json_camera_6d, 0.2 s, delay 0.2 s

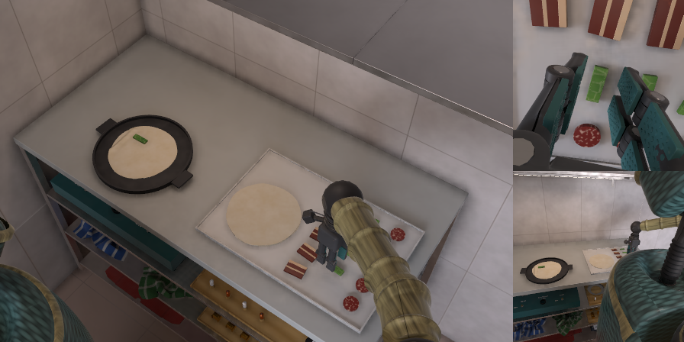R 185 206 1465, 0 62 78, 68 -58 45, 33. Camera 1340, -1 -62 -78
{"arm": {"position": [0.185, 0.206, 1.465], "rotation": [-0.735, -0.530, 0.423, 0.678, -0.578, 0.455], "gripper": 0.033}}

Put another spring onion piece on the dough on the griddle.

{"arm": {"position": [0.196, 0.222, 1.473], "rotation": [-0.732, -0.528, 0.431, 0.682, -0.575, 0.452], "gripper": 0.033}}
